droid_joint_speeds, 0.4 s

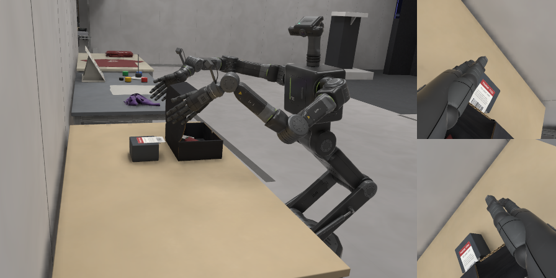R joints 102 43 -92 80 84 -37 120, 705 -145 260, 39 88 -28, 71 -48 -52, 30, tips 56 104 74, 26 143 97, 4 154 102, -17 144 98, -39 122 86. L joints 69 26 -30 79 53 -68 103, 707 138 260, 38 -88 -29, -72 -47 51, 30, tips 56 -104 74, 26 -144 97, 4 -154 102, -17 -143 100, -40 -123 84. Torso joints 233. Base. Camera 1076 1607 594, -30 -90 -31, -95 30 5

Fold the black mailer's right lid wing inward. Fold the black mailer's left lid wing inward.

[0.03, 0.03, -0.06, 0.29, -0.34, 0.00, 0.47, 0.69, 0.000, 0.000, 0.000, 0.000, 0.000, 0.000, 0.000, 0.000, 0.000, 0.000, 0.000, 0.000, 0.000, 0.001, -0.003, -0.11, -0.01, -0.03, 0.29, -0.13, -0.06, 0.25, 0.69, 0.000, 0.000, 0.000, 0.000, 0.000, 0.000, 0.000, 0.000, 0.000, 0.000, 0.000, 0.000, 0.000, 0.000, 0.000, 0.003, 0.000, 0.000, 0.000]
